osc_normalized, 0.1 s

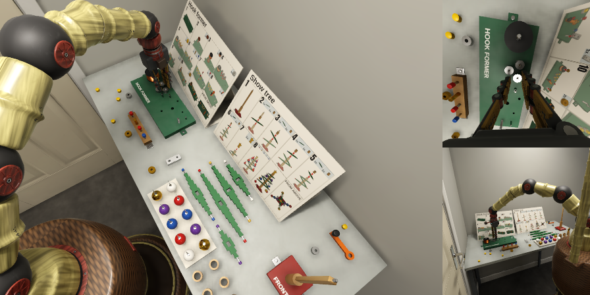R 666 405 65, 0 1 -100, 100 0 0, 27. Base. Camera 350 -272 877, 32 33 -89, 73 -69 1

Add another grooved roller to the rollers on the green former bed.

[-0.045, 0.038, 0.025, 0.000, 0.000, 0.149, 0.39, 0.000, 0.000, 0.000]
